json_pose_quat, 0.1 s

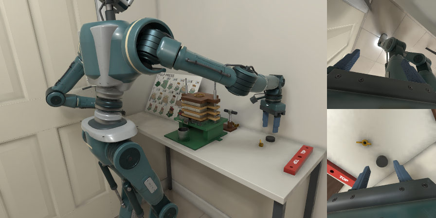R 550 -406 838, -2 0 -100, 50 87 -1, 62. L 119 270 716, -3 -11 -99, 29 -95 9, 110. Base. Camera -377 -803 1239, 59 75 -30, 77 -63 -7
{"right": {"position": [0.550, -0.406, 0.838], "rotation": [0.010, -0.258, -0.966, 0.003], "gripper": 0.062}, "left": {"position": [0.119, 0.270, 0.716], "rotation": [0.051, 0.988, 0.145, -0.023], "gripper": 0.110}, "base": [0.000, 0.000, 0.000]}

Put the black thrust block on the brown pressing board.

{"right": {"position": [0.551, -0.407, 0.837], "rotation": [0.004, -0.254, -0.967, 0.004]}, "left": {"rotation": [0.051, 0.988, 0.146, -0.022]}}
